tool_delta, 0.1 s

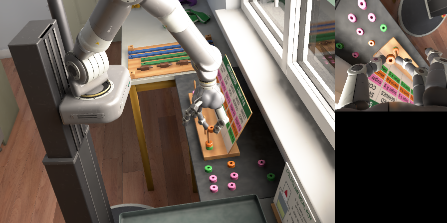R 57 937 1246, 0 100 0, -77 0 64, 23, tips 0 -25 175, 30 97 175, 0 21 178, -30 99 174. Camera 1083, -6 56 82, 99 11 0

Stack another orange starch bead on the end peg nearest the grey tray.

R492518497499500499485t500506498i500498501m500491497r500496502
